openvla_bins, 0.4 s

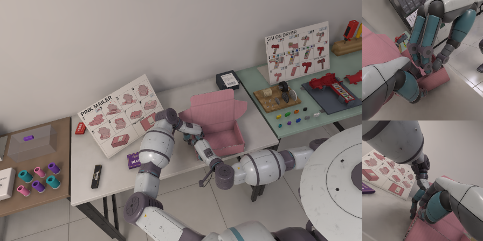R 77 132 1275, -21 -3 98, -35 -93 -10, 7, tips 21 48 151, 30 75 155, 6 75 154. L 71 120 1369, 11 64 76, -98 21 -4, 3, tips 22 -47 151, 31 -70 153, 6 -72 153. Base. Camera 2029, -11 -63 -77

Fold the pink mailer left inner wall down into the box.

129 134 135 128 128 128 44 128 122 130 128 128 128 128 128 128 128 128 128 128 128 128 0 128 128 128 128 128 128 128 128 128 128 128 128
